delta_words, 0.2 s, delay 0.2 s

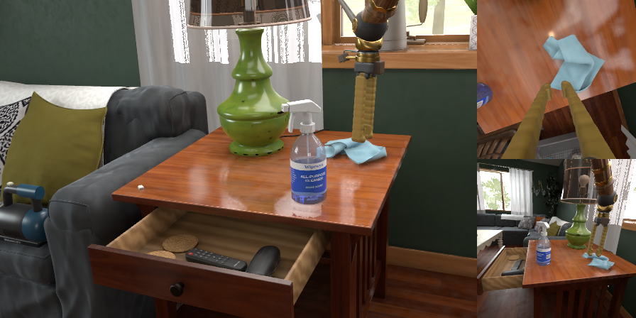R 346 463 1493, -6 100 -2, 63 5 78, 29. Camera 1188, -2 33 94, 100 7 0

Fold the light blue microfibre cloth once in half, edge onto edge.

R left 8 down 4 near 14 tipaway 1 ccw 6 tipright 3 open 3
